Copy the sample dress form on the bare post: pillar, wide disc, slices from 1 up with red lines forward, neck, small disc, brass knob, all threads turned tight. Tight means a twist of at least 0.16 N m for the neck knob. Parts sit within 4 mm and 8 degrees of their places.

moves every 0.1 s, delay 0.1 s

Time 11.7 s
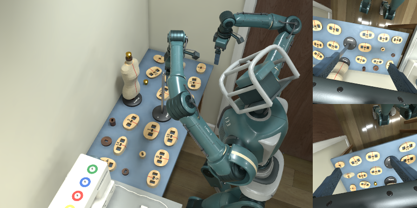C551 R578795561499600501458500409110e652754566 L519778510500600500459500409110e521737436

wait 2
R500501501
R500502502498501501500
R500504503497501502500
R500506504496502503500e505511503
R499508504496502504500e506513503
R498509505495502504500e506515504
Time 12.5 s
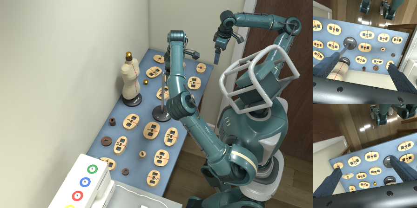C551 R578797562497600497456496410110e654757567 L519778510500600500459500409110e521737436

R497511505494501504500e504519506
R495514505493501505500e503522507
R493516503492501506500e502525508
R491517501491500506500e499527509
R488518499491499505500e496528510
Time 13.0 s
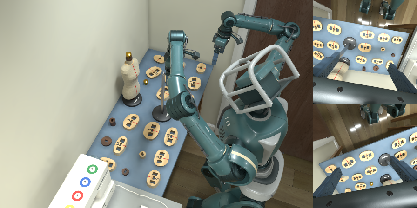C551 R576803565487598485455481413110e656767570 L519778510500600500458500409110e521737436

R485519498491498505500e492529511
R481519495492497505500e488529512
R478519492493495505500e484526512
R476519489493493504500e480523513
R473519486494492503500
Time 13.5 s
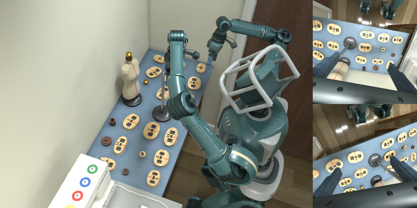C551 R568813563480593470462464415110e651782576 L519778510499600500459500409110e521737436

R472517483495492503500e472518511
R472516481497491502500e470512510 Le500498500
R472514481499490502500e467507510
R471512480501489501500e464502509 Le501500500
R473512480503488500500e463497508
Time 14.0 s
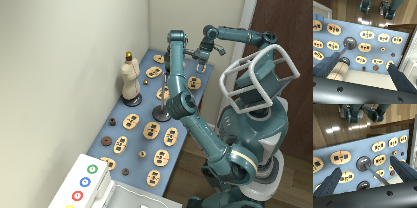C551 R554821555481589459477456413110e636790581 L519778510500600500458500409110e521737436

R476510482504489500500e465492505 Le501499500
R478510484506490499500e467488503 Le502499500
R481509487508491499500e468484501 Le499503500
R483507491509491498500e470479499
R486506495510492498500e475479498
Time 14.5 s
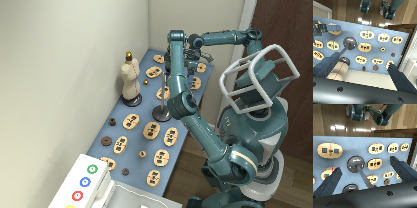C551 R541827546490593465494464407110e618786584 L519778510499600500458500409110e521737436

R488505499511493498500e476477496
R490504502511494499500e480477495
R491502505511495499500e483477494
R493501507510496499500e486478493
R495500508510497498500e489478493
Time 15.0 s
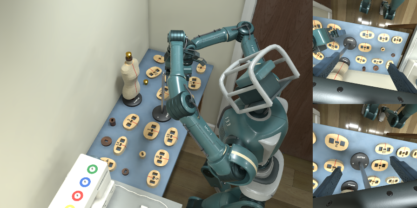C551 R534829546497598482505482402110e606774582 L519778510499600500459500409110e521737436

R496499509509498499500e490481493
R497498509508498499500e493483494
R498498508506499499500e495486495
R498499507505499499500e496490496
R499499505504500500500e498493497
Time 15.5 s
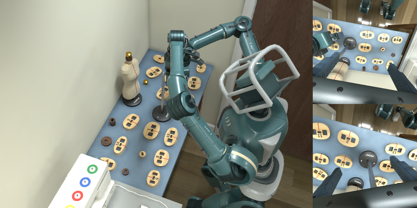C551 R532829550500600497509497400110e602764579 L519778510500600500458500409110e521737436

R499499502502500500500
hold
R500500500
hold
hold
R497496503
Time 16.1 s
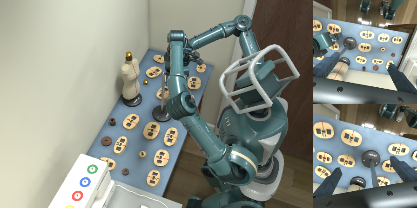C551 R532828551500600500509500400110e601763578 L519778510500600500459500409110e521737436

R492491506
R484482511
R477474515
R472465516
R472459512e480484486
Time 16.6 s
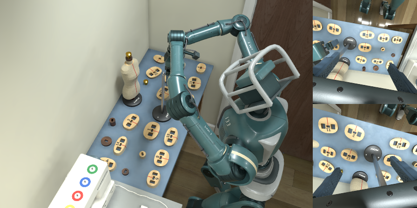C551 R525820556500600500509500400110e598761576 L519778510499600500459500409110e521737436

R477457505e482481485
R484459498
R491470495
R497482495
R500493497
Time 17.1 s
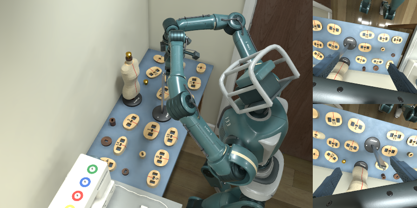C551 R516801557500600500509500400110e589753570 L519778510499600500459500409110e521737436

R500498498
hold
hold
R500500500
R500495500e500494499 L500495500e500496500
R500487500e501486499 L500487500e500488500
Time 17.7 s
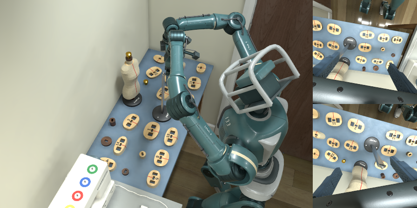C551 R516799556500600500509500400110e589752569 L519778510500600500459500409110e521737436

R500479500e500479499 L500479500e501480500
R500474500e500477499 L501474500e502477501
R500475500e500478500 L500475500e501478501
R500476500e500478500 L500476500e500478501
R500479501e500478500 L500479500e500478500
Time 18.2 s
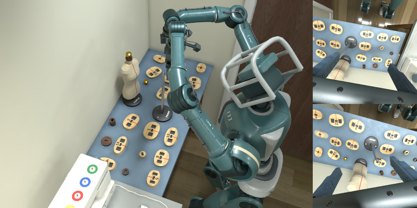C551 R516788556500600500509500400110e589743569 L519767510499600500458500409110e521728436

R500484501e501480501 L500484500e499479499
R500492500e500488501 L500492500e498487499
hold
hold
hold
